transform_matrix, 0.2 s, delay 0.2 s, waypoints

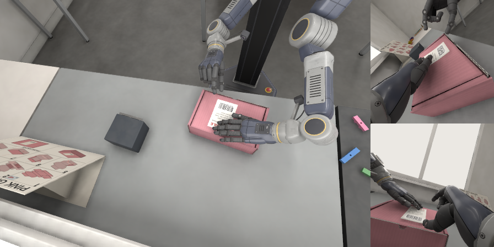R 465 -52 131, 72 40 -58, 66 -13 74, 38, tips 15 11 124, 15 84 125, 7 44 74, -10 40 66, -21 39 59. L 563 80 47, 6 -21 -98, -12 97 -22, 27, tips 56 -104 74, 24 -141 100, 0 -151 104, -16 -145 98, -39 -123 85. Base. Camera 806 44 682, -30 -25 -92, -41 91 -11
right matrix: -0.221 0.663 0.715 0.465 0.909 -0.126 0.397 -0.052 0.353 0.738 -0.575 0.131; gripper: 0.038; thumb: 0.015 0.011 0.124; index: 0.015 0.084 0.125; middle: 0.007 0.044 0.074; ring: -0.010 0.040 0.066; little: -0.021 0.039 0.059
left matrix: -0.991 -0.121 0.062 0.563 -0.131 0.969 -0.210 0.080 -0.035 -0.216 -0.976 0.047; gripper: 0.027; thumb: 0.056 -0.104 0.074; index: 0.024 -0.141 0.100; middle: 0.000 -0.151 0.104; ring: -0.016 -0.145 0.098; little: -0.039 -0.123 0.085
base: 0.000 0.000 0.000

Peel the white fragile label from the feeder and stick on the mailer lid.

right matrix: -0.185 0.735 0.652 0.470 0.912 -0.119 0.392 -0.138 0.366 0.668 -0.648 0.151; gripper: 0.071; thumb: 0.015 -0.013 0.123; index: 0.015 0.106 0.124
left matrix: -0.989 -0.139 0.046 0.545 -0.145 0.974 -0.174 0.083 -0.020 -0.179 -0.984 0.062; gripper: 0.019; index: 0.026 -0.141 0.099; middle: -0.002 -0.136 0.118; ring: -0.018 -0.146 0.097; little: -0.039 -0.122 0.086
base: -0.001 0.000 0.000
